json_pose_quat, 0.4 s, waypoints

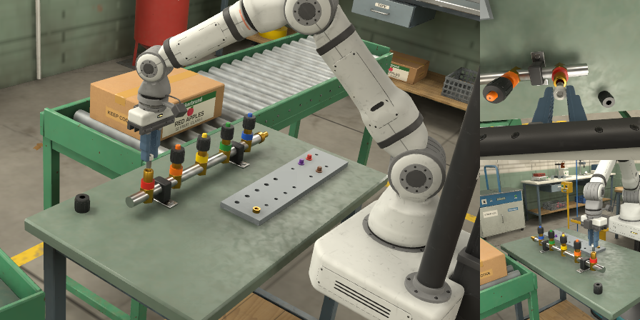R 610 237 148, 0 0 -100, -6 100 0, 18. Base. Camera -378 1245 866, 52 -73 -45, -77 -63 12
{"arm": {"position": [0.610, 0.237, 0.148], "rotation": [0.001, 0.028, -1.000, 0.001], "gripper": 0.018}, "base": [0.000, 0.000, 0.000]}

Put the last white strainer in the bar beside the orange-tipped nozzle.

{"arm": {"position": [0.609, 0.237, 0.137], "gripper": 0.012}}
